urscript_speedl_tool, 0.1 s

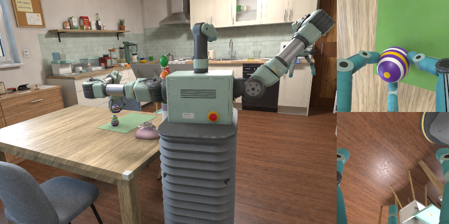R 689 206 1306, 0 100 0, -96 0 28, 142, tips 0 -82 147, 71 41 147, -71 41 147. L -387 429 1586, -16 94 30, 98 13 13, 50, tips 0 34 146, 27 -16 146, -29 -17 146. Base. Camera 552, -2 29 96, 100 5 0

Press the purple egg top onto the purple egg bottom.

speedl(in_tool([0.000, 0.000, 0.000, 0.00, 0.00, 0.00]), a=5) # right
rq_move(0) # right
set_thumb([0.000, 0.000, 0.000]) # right
set_index([0.000, 0.000, 0.000]) # right
set_middle([0.000, 0.000, 0.000]) # right
speedl(in_tool([-0.047, -0.015, 0.021, 0.00, 0.00, 0.00]), a=5) # left
rq_move(192) # left
set_thumb([0.000, 0.000, 0.000]) # left
set_index([0.000, 0.000, 0.000]) # left
set_middle([0.000, 0.000, 0.000]) # left
set_base([0.000, 0.000, 0.00])
